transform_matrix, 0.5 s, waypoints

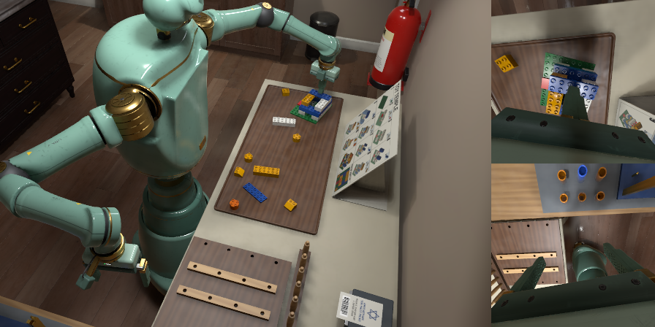R 158 -562 225, 0 0 -100, -99 -17 0, 110. L 492 531 99, 0 1 -100, 95 -32 -1, 0. Base. Camera 546 -927 1091, -18 68 -72, 96 28 2
right matrix: 0.172 -0.985 0.004 0.158 -0.985 -0.172 -0.001 -0.562 0.001 -0.003 -1.000 0.225; gripper: 0.110
left matrix: 0.316 0.949 -0.003 0.492 0.949 -0.316 0.010 0.531 0.009 -0.006 -1.000 0.099; gripper: 0.000
base: 0.000 0.000 0.000

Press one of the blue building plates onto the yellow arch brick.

left matrix: 0.316 0.949 -0.003 0.492 0.949 -0.316 0.010 0.530 0.009 -0.006 -1.000 0.089
